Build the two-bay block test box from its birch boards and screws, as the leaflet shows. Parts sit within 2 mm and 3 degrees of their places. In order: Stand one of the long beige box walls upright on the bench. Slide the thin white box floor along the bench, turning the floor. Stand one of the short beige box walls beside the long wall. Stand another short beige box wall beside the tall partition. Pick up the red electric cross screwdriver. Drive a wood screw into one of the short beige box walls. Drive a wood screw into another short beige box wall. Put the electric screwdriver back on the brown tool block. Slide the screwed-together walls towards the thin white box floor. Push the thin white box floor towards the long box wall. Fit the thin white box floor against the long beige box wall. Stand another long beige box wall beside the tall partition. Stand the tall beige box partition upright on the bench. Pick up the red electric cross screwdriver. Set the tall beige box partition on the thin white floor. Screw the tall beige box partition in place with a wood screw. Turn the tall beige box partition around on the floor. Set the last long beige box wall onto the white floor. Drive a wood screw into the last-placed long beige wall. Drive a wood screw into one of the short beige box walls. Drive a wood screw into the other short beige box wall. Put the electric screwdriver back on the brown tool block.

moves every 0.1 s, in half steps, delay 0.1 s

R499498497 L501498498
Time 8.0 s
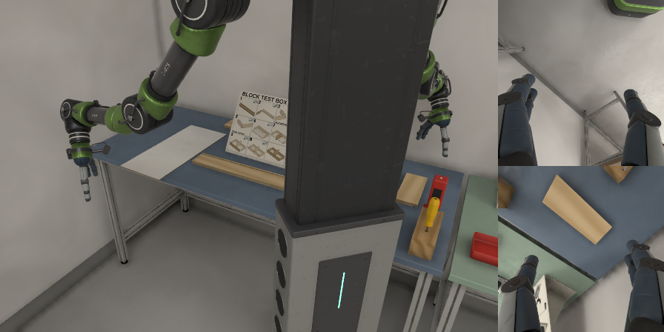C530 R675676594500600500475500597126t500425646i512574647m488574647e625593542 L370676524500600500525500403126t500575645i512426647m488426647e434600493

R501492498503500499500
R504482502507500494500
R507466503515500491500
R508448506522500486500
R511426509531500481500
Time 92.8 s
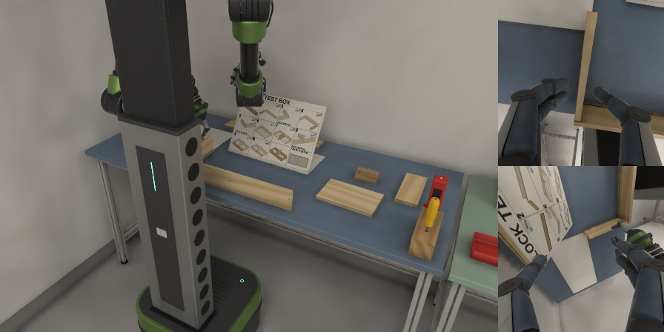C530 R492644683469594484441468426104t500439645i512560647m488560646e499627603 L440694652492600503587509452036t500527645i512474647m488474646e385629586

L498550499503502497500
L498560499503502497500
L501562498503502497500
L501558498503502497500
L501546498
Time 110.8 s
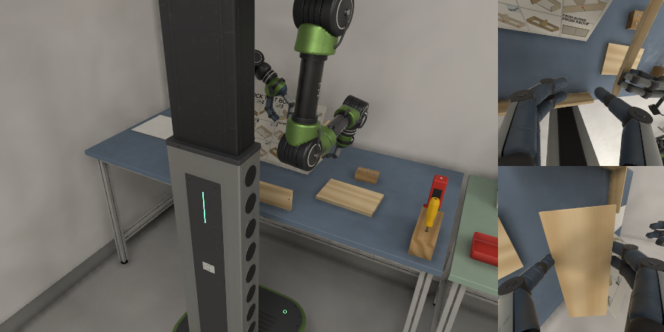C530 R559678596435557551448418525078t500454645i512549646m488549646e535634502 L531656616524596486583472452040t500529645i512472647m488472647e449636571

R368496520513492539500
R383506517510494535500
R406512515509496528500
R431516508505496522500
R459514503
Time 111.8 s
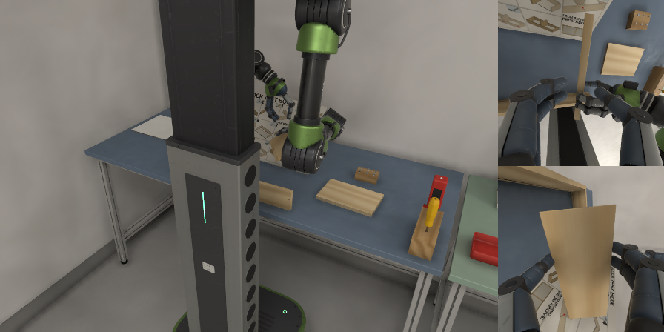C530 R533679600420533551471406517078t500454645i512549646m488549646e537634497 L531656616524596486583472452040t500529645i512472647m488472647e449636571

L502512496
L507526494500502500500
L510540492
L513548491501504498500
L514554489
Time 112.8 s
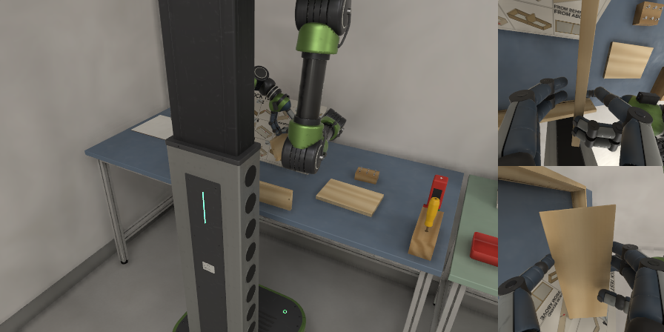C530 R533679600420533551471406516078t500454645i512549646m488549646e537634497 L536672614524596486582472450040t500529645i512472647m488472647e448636570

L502512496
hold
hold
L498498499500502500500t500497500i500504500m500504500
Lt500496500i500505500m500505500
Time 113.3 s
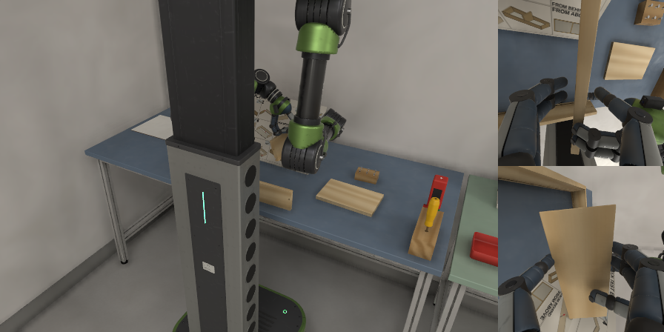C530 R533679600420533551471406516078t500454645i512549646m488549646e537634497 L536674614524596486582472450038t500528645i512473647m488473647e447636570

Lt500496500i500505500m500505500
Lt500496500i500505500m500505500
L499500497t500496500i500505500m500505500
Lt500496500i500505500m500505500
Lt500496500i500505500m500505500
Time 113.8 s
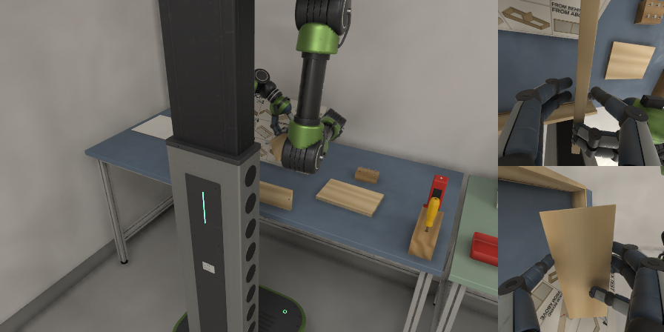C530 R533679600420533551471406516078t500454645i512549646m488549646e537634497 L536674614524596486582472449024t500522645i512481647m488481647e448636570

Lt500496500i500505500m500505500
Lt500496500i500505500m500505500
Lt500496500i500505500m500505500
Lt500496501i500505500m500505500
Lt500501501i500505500m500505500
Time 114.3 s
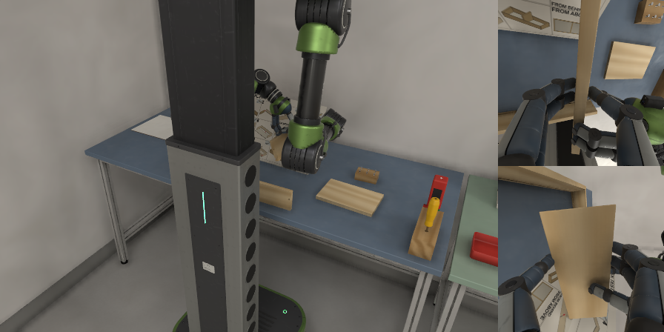C530 R533679600420533551471406517078t500454645i512549646m488549646e537634497 L536674614524596486582472449013t500517646i512487647m488487647e448636570

Lt500493497i500506497m500506497
Lt500477487i500518491m500518491
Lt500464476i500527484m500527484
Lt500463474i500530482m500530482
Lt500464475
hold
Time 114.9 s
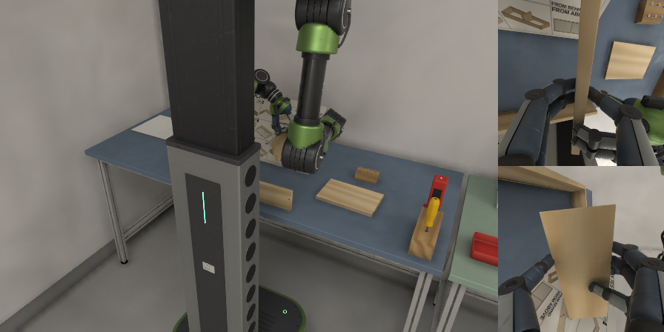C530 R533679600420533551471406516078t500454645i512549646m488549646e537633497 L536674614524596486582472449008t500514644i512489646m488489646e448636570

Lt500465476i500531482
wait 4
L499496497
hold
hold
Rt500525496i500479498m500478498 L498496499
Rt500499500i500500501m500500501
Rt500499500i500501500m500501500
Rt500498500i500502500m500502500
Rt500497500i500503500m500503500
Rt500490500i500507500m500507500
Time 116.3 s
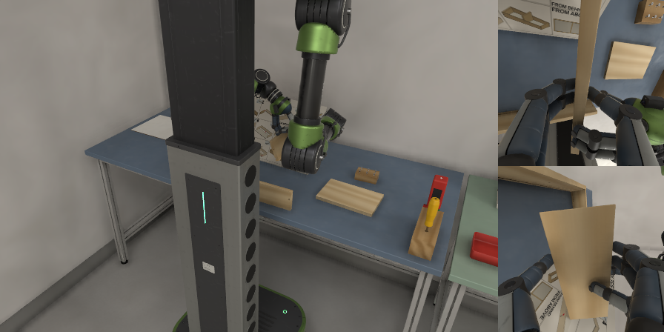C530 R533679600420533551471406516084t500451645i512552647m488552647e537633497 L536674614524596486582472449008t500514644i512489646m488489646e448636570

Rt500487501i500512500m500512500
Ri500508500m500507500
Ri500502500m500502500
Rt500499500
R504496495
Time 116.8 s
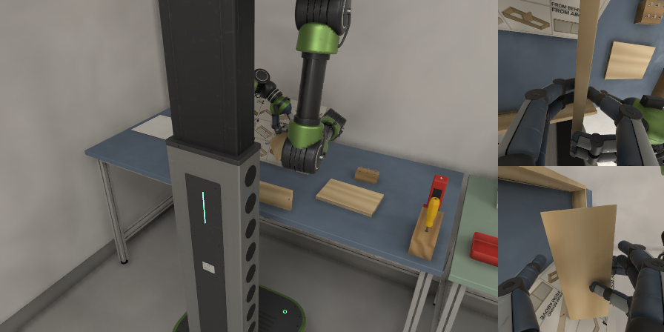C530 R533679600420533551471406516106t500438645i512561647m488561647e537633497 L536674614524596486582472449008t500514643i512489646m488489646e448636570

R513492491
R523488482
R533484475
R536482473
R535484476
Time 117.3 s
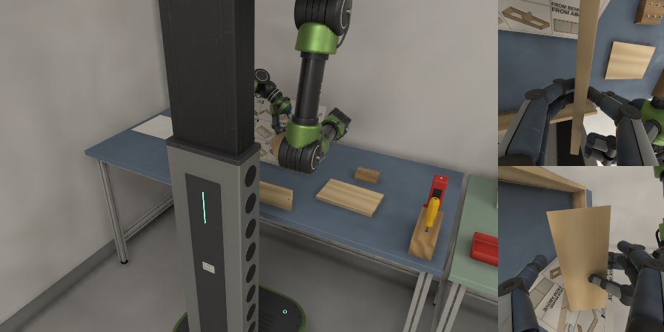C530 R538677597420533551471406516106t500438645i512561647m488561647e534633497 L536674614524596486582472449008t500514643i512489646m488489646e448636570

R526488481
hold
hold
Lt500465477m500531481
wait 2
R516498490
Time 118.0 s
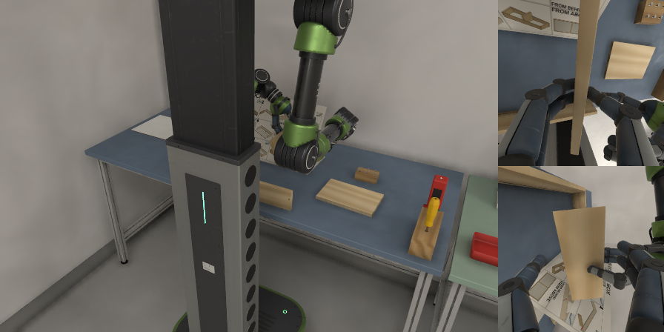C530 R542675594420533551471406516106t500438645i512561647m488561647e533633498 L536674614524596486582472449008t500514644i512489646m488489646e448636570

R537498477
R563500463
R582500449
R600500440 L499498497
R611498434 L500500496
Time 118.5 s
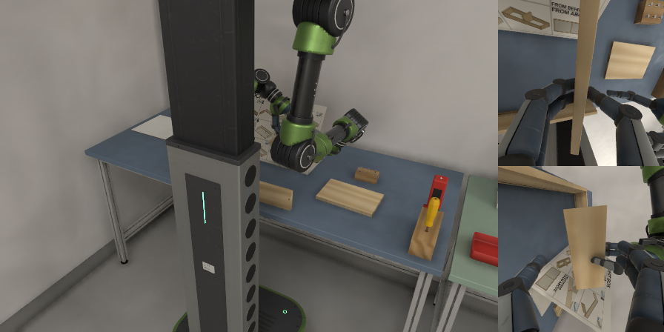C530 R553675588421533551471406516106t500438645i512561647m488561647e530634504 L536674614524596486582472449008t500514644i512489646m488489646e448636570

R611498434 L505506489503498503500
R603500437 L513518477504498506500
R583500447 L523534460508498512500
R565498459 L532550444510496518500
R537498475 L542566427513496524500
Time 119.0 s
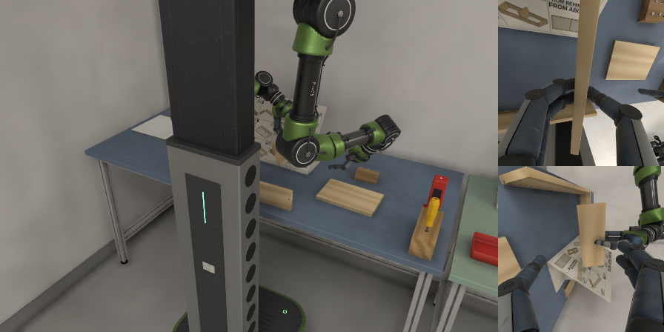C530 R575675575421533551471405516106t500438645i512561647m488561647e537636514 L539678609519597489583478449008t500514644i512489646m488489646e447636570

L550578417516494527500
L551578416516496527500
L549572421515496524500
L539558434511496520500
L529544450509496515500
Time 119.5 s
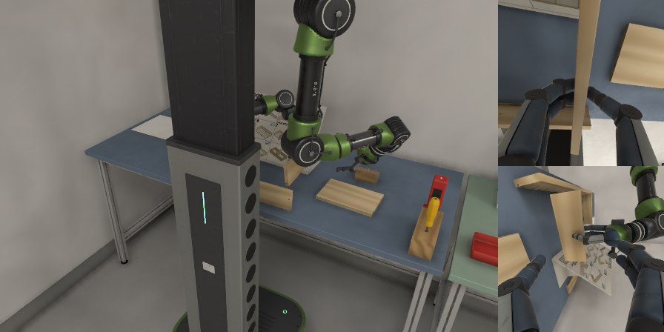C530 R579675573420533551471406516106t500438645i512561647m488561647e538636515 L549695593499600500587501451008t500514644i512489646m488489646e453636574

L516524470
hold
L500500496
L498498499500500500500
L498498499
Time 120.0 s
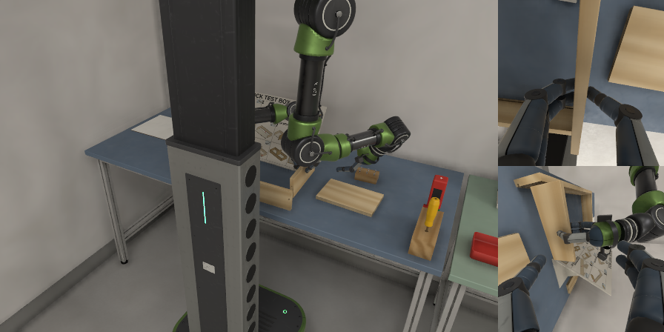C530 R579675573420533551471406516106t500438645i512561647m488561647e538636515 L552699588494600503588507453008t500514644i512489646m488489646e456636574

hold
L499502497
L498510499
L498520499501500503500
L498528499
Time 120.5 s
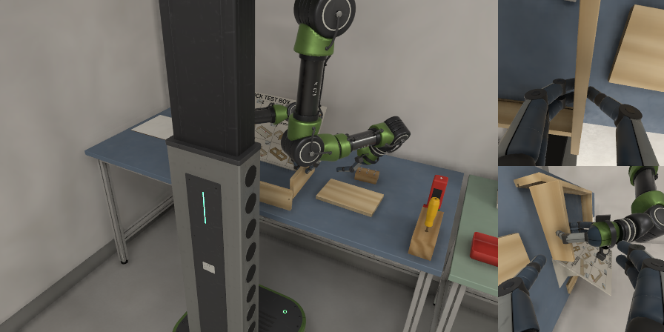C530 R579675573420533551471406516106t500438645i512561647m488561647e538636515 L552701588493600503588507452008t500514644i512489646m488489646e457636575

L498534499501500503500
L498538499501500503500t500466478i500531481
L498534499
L498528499501500503500
L498520499
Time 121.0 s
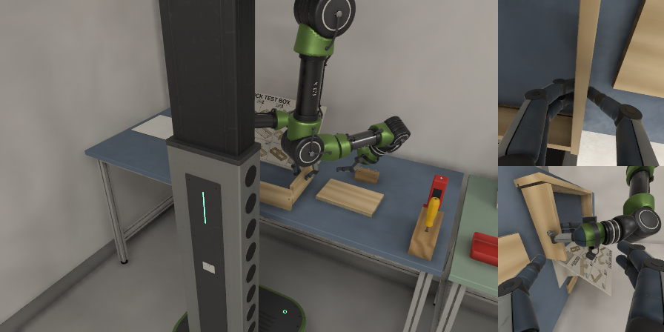C530 R579675573420533551471406516106t500438645i512561647m488561647e538636515 L552709588491600504587510453008t500514644i512489646m488489646e459636575

L498514499
L498508499
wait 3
Lt500473485i500525487m500525487
Lt500490496i500509496m500509496
Lt500501500i500499500m500499500
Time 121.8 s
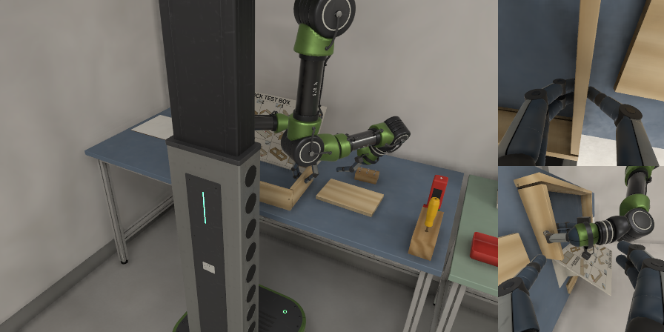C530 R579675573420533551471406516106t500438645i512561647m488561647e538636515 L552711588491599504587510453011t500515644i512488646m488488646e459636575

Lt500502500i500498500m500498500
Lt500503500i500497500m500497500
Lt500503500i500497500m500497500
Lt500511501i500488500m500488500
Lt500509501
Lt500506501
hold
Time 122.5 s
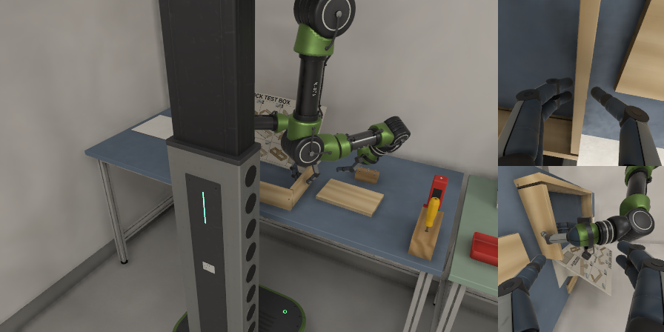C530 R579675573420533551471406516106t500438645i512561647m488561647e538636515 L552711588490599504587510453033t500526645i512476646m488476646e459636575

L498496499
L498480499
L496460498
L498438499
L498424499
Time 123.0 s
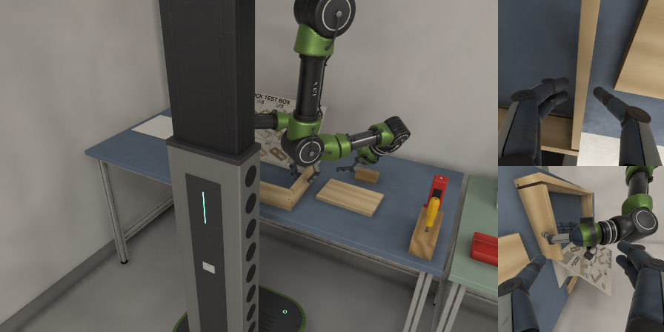C530 R579675573420533551471406516106t500438645i512561647m488561647e538636515 L552707588491599504587510453036t500527645i512474647m488474646e458636575

L498424499
L496436498
L496460498
L498480499
hold
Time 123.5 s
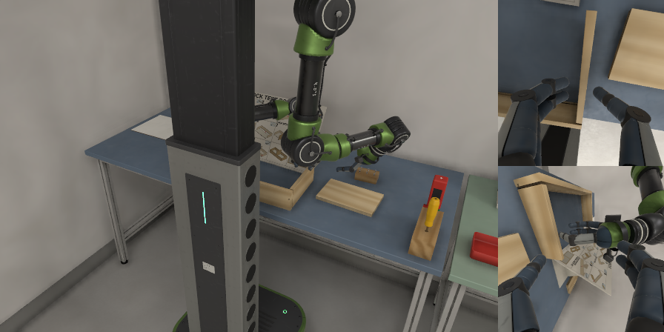C530 R579675573420533551471406516106t500438645i512561647m488561647e538636515 L552694588491599504587510453036t500527645i512474646m488474646e457636575

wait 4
L496500498
hold
hold
hold
R511492485499500493500t500509500i500492500m500492500
R526486472497500483500t500512500i500488500m500489500
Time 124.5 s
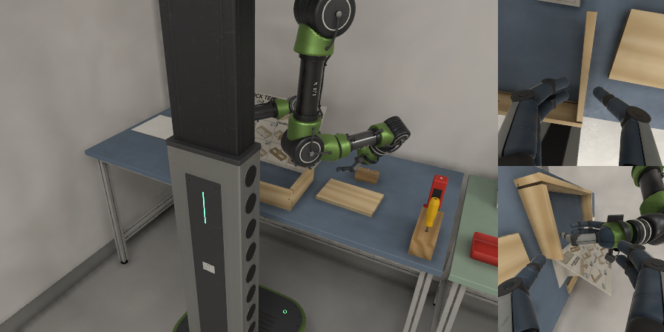C530 R579675573420533551471406516105t500438645i512560647m488561647e538636515 L552694588490599504587510453036t500527645i512474646m488474646e458636575

R547476453494500473500t500512500i500489500m500489500
R562470440491500465500t500512500i500489500m500489500
R579464428490500458500t500511500i500488500m500488500
R586460420486500452500t500505500i500496500m500496500
R591456416483500451500t500520497i500485499m500485499
